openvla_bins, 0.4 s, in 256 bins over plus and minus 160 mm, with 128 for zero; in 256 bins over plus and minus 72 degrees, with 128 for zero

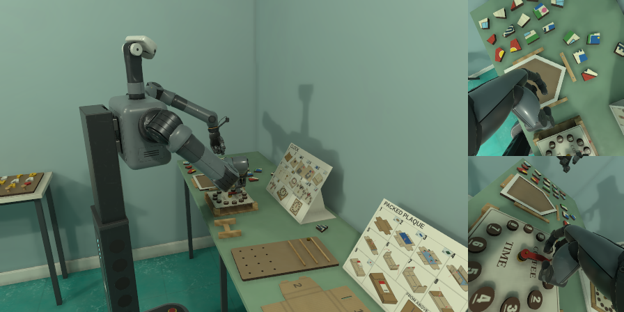R 22 185 1846, 2 95 33, 3 -33 94, 7, tips 17 29 108, 25 63 109, 6 44 75, -13 40 66. L -61 -16 2053, 43 84 -32, 26 -46 -85, 14, tips 17 -25 107, 26 -68 109, 6 -44 74, -13 -40 67. Base. Camera 830, -2 -95 -32

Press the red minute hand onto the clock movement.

121 121 118 128 128 128 20 128 128 128 128 128 128 128 128 128 128 128 128 128 128 128 128 128 128 37 128 128 128 128 128 128 128 128 128 128 128 128 128 128 128
